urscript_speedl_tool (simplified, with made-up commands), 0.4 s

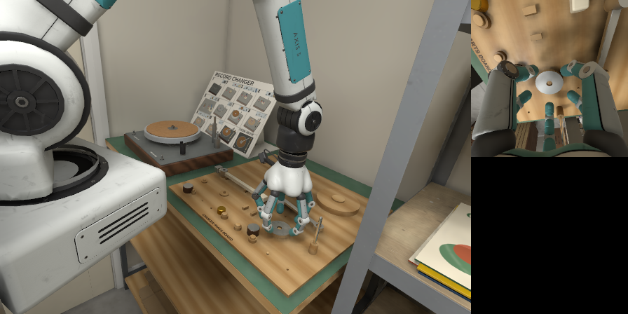R 139 389 529, 0 100 0, 91 0 -41, 70, tips 0 -43 147, 41 -13 147, 25 35 147, -25 35 147, -41 -13 147. Base. Camera 436, 3 41 91, 100 -8 0

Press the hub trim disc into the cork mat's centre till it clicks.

speedl(in_tool([-0.001, 0.000, 0.038, 0.00, 0.00, 0.00]), a=5)
rq_move(143)
set_thumb([0.000, 0.000, 0.000])
set_index([0.000, 0.000, 0.000])
set_middle([0.000, 0.000, 0.000])
set_ring([0.000, 0.000, 0.000])
set_little([0.000, 0.000, 0.000])
set_base([0.000, 0.000, 0.000])
